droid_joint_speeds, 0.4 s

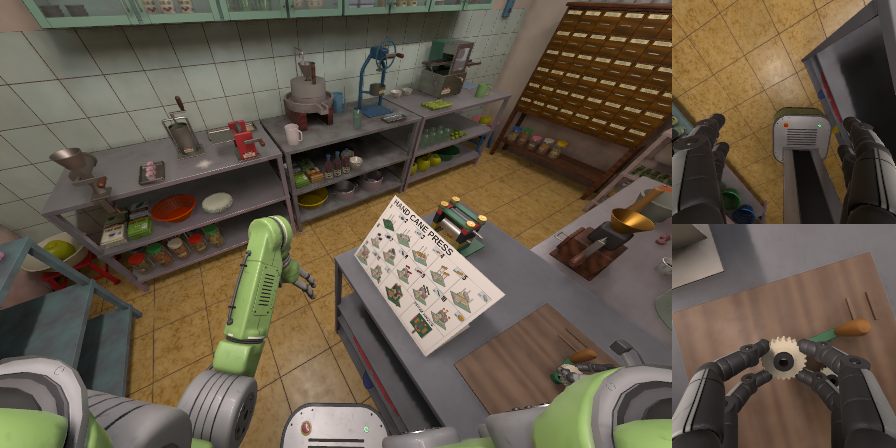R joints 83 -30 87 55 82 -147 65, 218 -551 93, 36 7 -93, 17 -98 0, 28, tips 19 -22 145, 18 22 146, -18 20 145, -18 -21 145. L joints -8 -35 91 57 117 151 -145, 434 148 88, 0 0 -100, 0 -100 0, 126, tips 18 74 147, 18 -74 147, -18 -74 147, -18 74 147. Torso joints 684. Base. Camera 112 0 712, 69 1 -72, 1 -100 0

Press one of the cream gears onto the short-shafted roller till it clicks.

[-0.21, 0.34, -0.11, -0.36, 0.61, 0.36, -0.20, 0.89, 0.000, 0.000, 0.000, 0.000, 0.000, 0.000, 0.000, 0.000, 0.000, 0.000, -0.003, 0.002, 0.00, 0.00, 0.00, 0.00, 0.00, 0.00, 0.00, 0.00, 0.000, 0.000, 0.000, 0.000, 0.000, 0.000, 0.000, 0.000, 0.000, 0.000, 0.000, 0.000, 0.000, 0.000, 0.000, 0.000]
